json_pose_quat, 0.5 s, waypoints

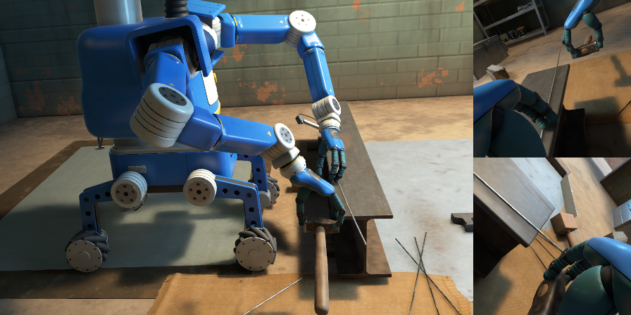R 416 -344 213, -7 -10 -99, 99 -10 -6, 58, tips 14 11 125, 25 79 125, -1 89 126. L 456 -41 213, -26 -31 -92, -48 86 -15, 60, tips 15 -9 124, 21 -84 125, 4 -85 125. Base. Camera 379 -1467 784, -12 94 -33, 99 10 -8
{"right": {"position": [0.416, -0.344, 0.213], "rotation": [0.014, 0.738, 0.672, -0.058], "gripper": 0.058, "thumb": [0.014, 0.011, 0.125], "index": [0.025, 0.079, 0.125], "middle": [-0.001, 0.089, 0.126]}, "left": {"position": [0.456, -0.041, 0.213], "rotation": [0.165, 0.233, -0.951, 0.120], "gripper": 0.060, "thumb": [0.015, -0.009, 0.124], "index": [0.021, -0.084, 0.125], "middle": [0.004, -0.085, 0.125]}, "base": [0.000, 0.000, 0.000]}

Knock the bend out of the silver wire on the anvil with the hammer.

{"right": {"position": [0.416, -0.344, 0.214], "rotation": [0.017, 0.738, 0.672, -0.059], "gripper": 0.043, "thumb": [0.018, 0.045, 0.118], "index": [0.021, 0.062, 0.123], "middle": [0.004, 0.075, 0.123]}, "left": {"position": [0.461, -0.042, 0.219], "thumb": [0.015, -0.010, 0.124]}}
